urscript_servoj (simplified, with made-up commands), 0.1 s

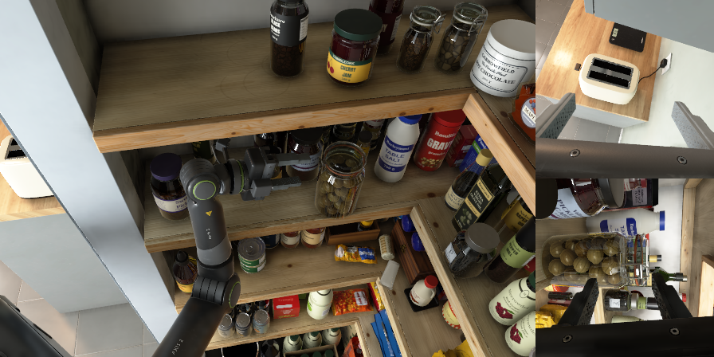R joints 75 -2 94 -48 -101 107, 668 -202 1471, 78 -58 -23, 18 -13 97, 60. L joints 31 130 99 -80 92 64, 381 549 1512, 45 47 -76, 80 -59 11, 110. Torso joints 828. Camera 191 -458 2130, 50 35 -79, 58 -82 0
right: servoj([1.3016, -0.0394, 1.6486, -0.8396, -1.7638, 1.8757])
right: rq_move(115)
left: servoj([0.5465, 2.2631, 1.7321, -1.3919, 1.5977, 1.1167])
left: rq_move(0)
set_torso([0.828])

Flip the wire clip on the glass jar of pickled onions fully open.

right: servoj([1.3527, 0.0171, 1.5355, -0.7969, -1.7862, 1.9417])
right: rq_move(134)
left: servoj([0.5476, 2.2628, 1.7322, -1.3922, 1.5992, 1.1164])
